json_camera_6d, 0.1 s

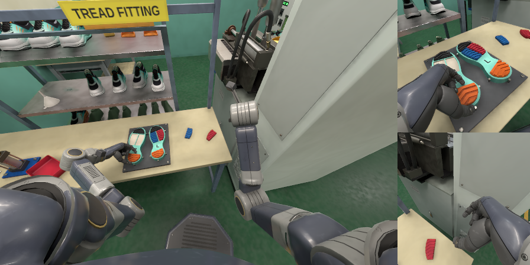R 172 -67 597, -23 18 96, 89 -35 28, 32, tips 15 14 124, 15 80 126, 6 43 74, -10 40 66, -22 39 59. L -355 129 705, 49 58 65, -10 78 -61, 34, tips 15 -13 125, 15 -80 126, 7 -43 73, -10 -41 65, -21 -39 59. Base. Camera 1505, 0 -61 -79
{"right": {"position": [0.172, -0.067, 0.597], "rotation": [-0.389, -0.918, 0.078, 0.891, -0.354, 0.283], "gripper": 0.032, "thumb": [0.015, 0.014, 0.124], "index": [0.015, 0.080, 0.126], "middle": [0.006, 0.043, 0.074], "ring": [-0.010, 0.040, 0.066], "little": [-0.022, 0.039, 0.059]}, "left": {"position": [-0.355, 0.129, 0.705], "rotation": [0.863, -0.236, -0.446, -0.104, 0.783, -0.614], "gripper": 0.034, "thumb": [0.015, -0.013, 0.125], "index": [0.015, -0.080, 0.126], "middle": [0.007, -0.043, 0.073], "ring": [-0.010, -0.041, 0.065], "little": [-0.021, -0.039, 0.059]}, "base": [0.000, 0.000, 0.000]}

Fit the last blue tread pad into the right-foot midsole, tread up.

{"right": {"position": [0.172, -0.067, 0.597], "rotation": [-0.389, -0.918, 0.078, 0.891, -0.354, 0.284], "gripper": 0.033, "thumb": [0.015, 0.014, 0.124], "index": [0.015, 0.080, 0.126], "middle": [0.006, 0.043, 0.074], "ring": [-0.010, 0.040, 0.066], "little": [-0.021, 0.039, 0.059]}, "left": {"position": [-0.354, 0.128, 0.703], "rotation": [0.864, -0.235, -0.446, -0.104, 0.783, -0.614], "gripper": 0.033, "thumb": [0.015, -0.014, 0.125], "index": [0.015, -0.079, 0.126], "middle": [0.007, -0.043, 0.074], "ring": [-0.010, -0.040, 0.065], "little": [-0.021, -0.039, 0.059]}, "base": [0.000, 0.000, 0.000]}
